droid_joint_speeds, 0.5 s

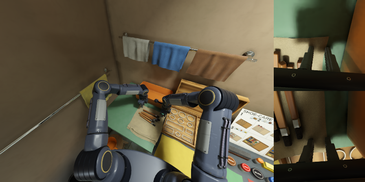R joints -13 56 -1 91 -33 39 -36, 520 -92 14, 7 -1 -100, 96 -26 7, 24. L joints 14 68 41 78 -69 63 -56, 572 101 14, 7 -1 -100, 96 -26 7, 24. Torso joints 581. Base. Head 15 45. Camera 52 21 737, 68 18 -71, 26 -97 0

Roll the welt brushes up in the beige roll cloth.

[0.05, 0.01, 0.06, -0.04, 0.06, 0.10, -0.07, 0.87, -0.01, 0.03, 0.00, -0.06, 0.08, 0.12, -0.06, 0.85, 0.000, 0.000, 0.000, 0.000, 0.00, 0.00]
